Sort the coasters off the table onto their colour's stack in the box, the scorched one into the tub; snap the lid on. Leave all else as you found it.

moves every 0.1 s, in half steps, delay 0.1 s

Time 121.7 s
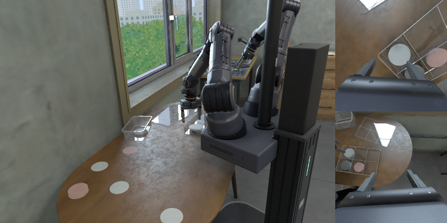C521 R610583643450586514527500596088e644497565 L522639567500600500596500529090e558519532

L404486451e430484494
L405488453e430488492
L402488452e429490491
L404490451e431492490
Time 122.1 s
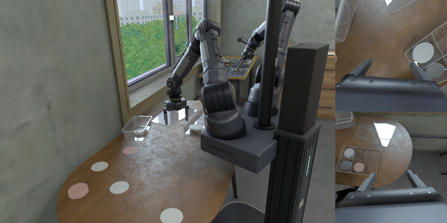C521 R610583643450586514527500596088e644497565 L501636557500600500596500529110e542515531

L405490453e430496488
L404490451e431500485
L405492453e433504485
L400492453e430508484
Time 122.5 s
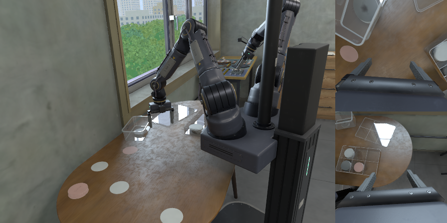C521 R610583643450586514527500596088e644497565 L479634547500600500596500529110e526514528

L405496453e433512485
L405500453e433516485
L406506452e432522483
L409520453e429534486
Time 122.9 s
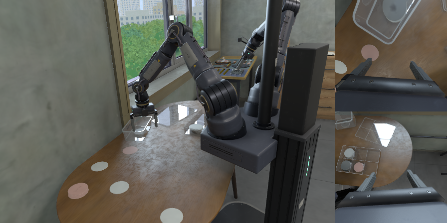C521 R610583643450586514527500596088e644497565 L458633538500600500596500529110e511516524

L418536458e432544492
L437556468
L456568477
L475560487
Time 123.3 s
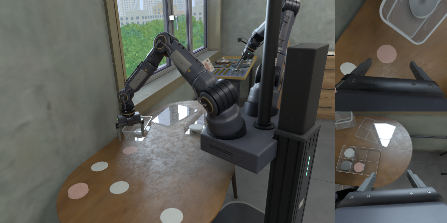C521 R609583643451586514527500596088e644497565 L442643530500600500596500529110e496526522

L489546494
L497522497
L499506498
hold
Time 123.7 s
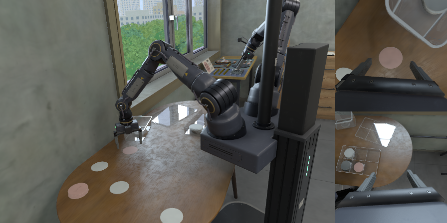C521 R609583643451586514527500596088e644497565 L439652529500600500596500529110e490533522

hold
L499512498
L498526496
L498528496
L499522498
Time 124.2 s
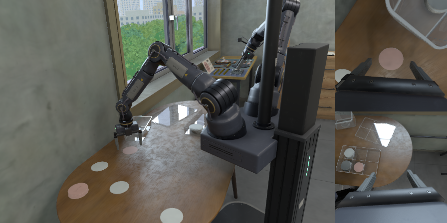C521 R610583643451586514527500596088e644497565 L439655528500600500596500529110e488535522

L500516500
L499510498
L501508497
hold
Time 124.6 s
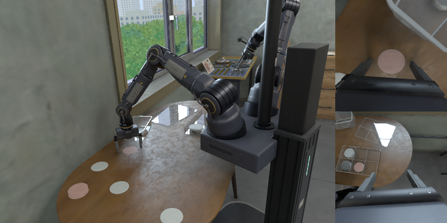C521 R609583643451586514527500596088e644497565 L439659528500600500596500529110e487538522

L502506499
hold
L502506499500500500469
hold
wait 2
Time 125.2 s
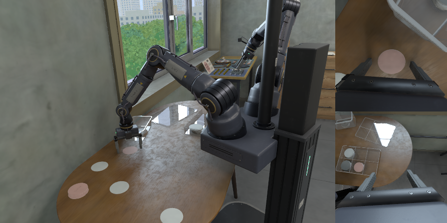C521 R610583643451586514527500596088e644497565 L439659528500600500596500529110e487539523

hold
hold
L503506497500502500497
hold
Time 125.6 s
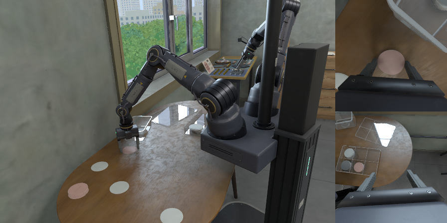C521 R610583643451586514527500596088e644497565 L439659529500600500596500529079e487539523

hold
L503494497
L506480498e512486504
L510454502e525468503
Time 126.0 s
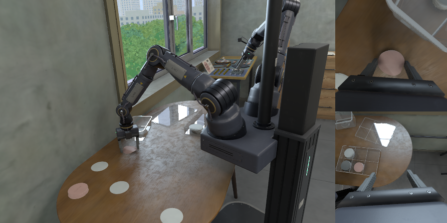C521 R609583643451586514527500596088e644497565 L439658528500600500596500529077e487538523

L518432506e534450499
L531420511e547438498
L541416515e556436498
L558428524e564442502
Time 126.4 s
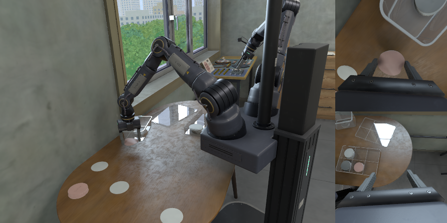C521 R609583643451586514527500596088e644497565 L443645530500600500596500529077e494528522

L572448528e567452505
L586472534500500500500e567464511
L592488538e567476515
L594496539e568484517
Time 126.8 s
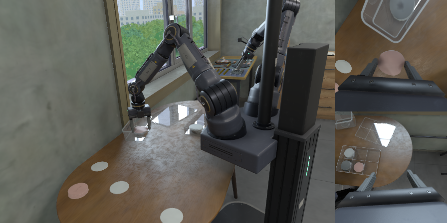C521 R610583643451586514527500596088e644497565 L458634537499600500596500529077e509517523

L597500540e568488517
L599502539e568492517
L596504538e567496515
L597506540e569498515
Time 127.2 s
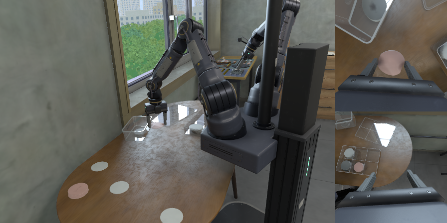C521 R610583643451586514527500596088e644497565 L479633545499600500596501529077e525513526

L597506540e570502512
L596506538e571504509
L596506538e572506507
L594504539e571508505
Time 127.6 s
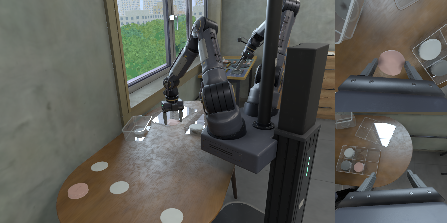C521 R610583643451586514527500596088e644497565 L501635555499600500596501529077e541513529

L596504538e572512502
L597504540e574514500
L599506539e573518498
L596506538e570520497
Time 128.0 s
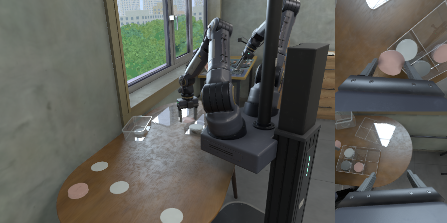C521 R610583643451586514527500596088e644497565 L522636564499600500596501529077e557516529

L596504538e567524494
L596504538e564526493
L599506539e562530494
L594506539e556532494
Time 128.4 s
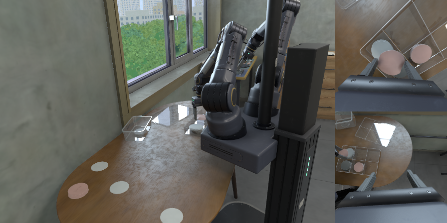C521 R610583643451586514527500596088e644497565 L544638572499600500596501529077e573521528

L593510537e552536496
L580522532e542540502
L565534525e530544509
L538546514e515542515
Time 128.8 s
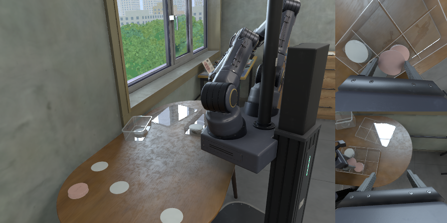C521 R610583643451586514527500596088e644497565 L564641581499600500596501529077e584529527

L512552504e504538520
L499544498e499528518
L499528498502500499512e498518512
L499512498e500510506
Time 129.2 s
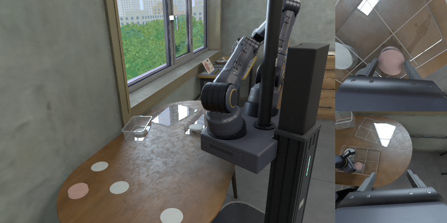C521 R610583643451586514527500596088e644497565 L569651583499600500596501529077e586537530

hold
hold
hold
hold
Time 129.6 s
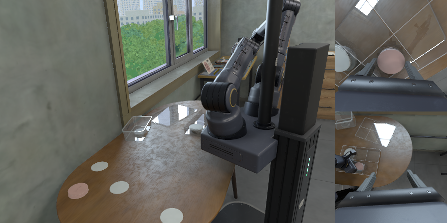C521 R610583643451586514527500596088e644497565 L568653583500600500596500529089e586538531

hold
hold
L501482497
L500462496
L494446492
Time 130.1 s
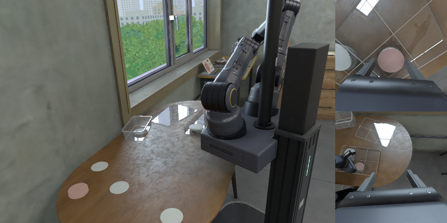C521 R610583643451586514527500596088e644497565 L569650583500600500596500529089e586537531

L484442483500500500522
L462454462
L440472438e475454482
L425486425e466456486
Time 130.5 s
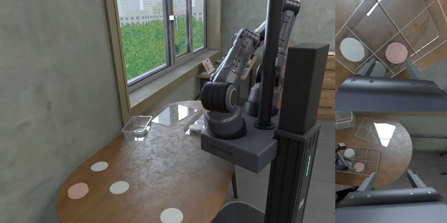C521 R610583643450586514527500596088e644497565 L563640577500600501596500529094e584527526

L425494423e456460492
L421498420e447462498
L420500418
L422500422
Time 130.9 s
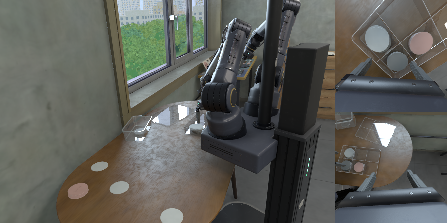C521 R610583643450586514527500596088e644497565 L546639560500600501596500529110e574517524

L421500420
L424500421
L421500420e413478495
L422502422
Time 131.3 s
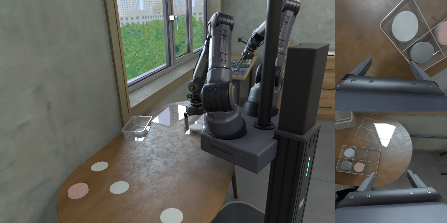C521 R610583643450586514527500596088e644497565 L528639543500600501596500529110e555509524

L422504422
L422506422
L424506421
L423506419
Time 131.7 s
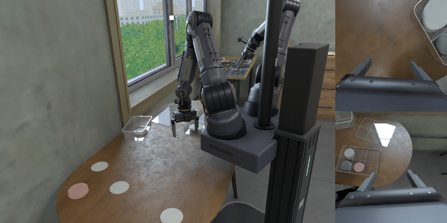C521 R610583643450586514527500596088e644497565 L511640527500600501596500529110e531506520

L421506420
L422506422
L421506420
L422508422
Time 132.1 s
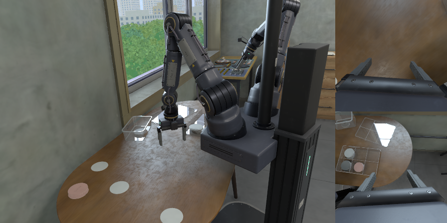C521 R610583643450586514527500596088e644497565 L494642510500600501596500529110e508506509

L424508421
L424506421e449512450
L422506422e457514453
L423506424
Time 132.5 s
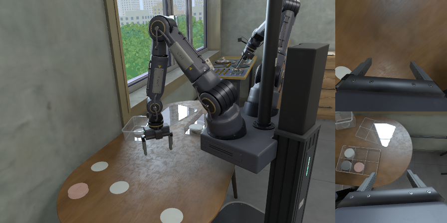C521 R609583643450586514527500596088e644497565 L477643493500600501596499529110e493508495

L423506419
L424506421
L425506423
L425506423
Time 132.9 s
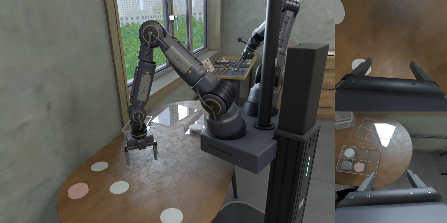C521 R609583643451586514527500596088e644497565 L459645475500600501596500529110e484512483

L425508423
L425512425e464536472
L434516434
L451522451
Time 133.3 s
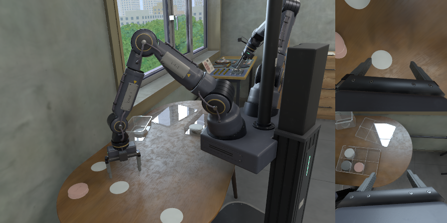C521 R609583643451586514527500596088e644497565 L442647459501600500596499529110e476518475

L473524472
L488516488
hold
hold
